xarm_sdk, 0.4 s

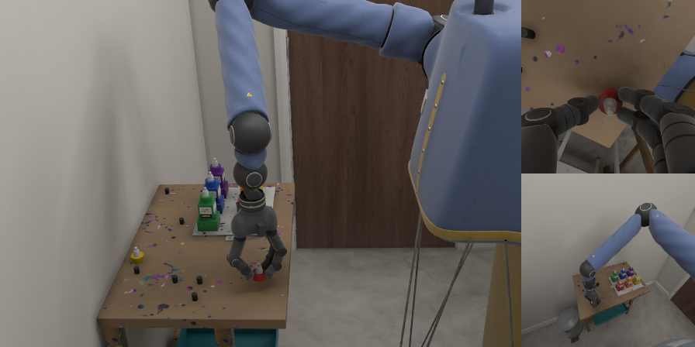R 560 128 58, 0 1 -100, -89 -45 0, 24, tips 0 -23 176, 15 23 178, -15 23 178. Base. Camera 412 1325 946, 9 -88 -46, -100 -7 -6
arm.set_servo_cartesian([560.5, 128.1, 58.0, -179.9, 0.3, -63.5])
arm.set_gripper_position(133)
arm.move_thumb(0.0, -23.3, 176.0)
arm.move_index(15.2, 22.9, 177.7)
arm.move_middle(-15.2, 23.1, 177.5)
base.move(0.0, 0.0, 0.0)

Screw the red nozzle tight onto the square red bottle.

arm.set_servo_cartesian([577.6, 40.2, 88.5, -180.0, 0.2, -26.7])
arm.set_gripper_position(49)
arm.move_thumb(0.0, -7.7, 170.2)
arm.move_index(15.2, 10.2, 173.9)
arm.move_middle(-15.2, 11.5, 173.7)
base.move(0.0, 0.1, 0.0)
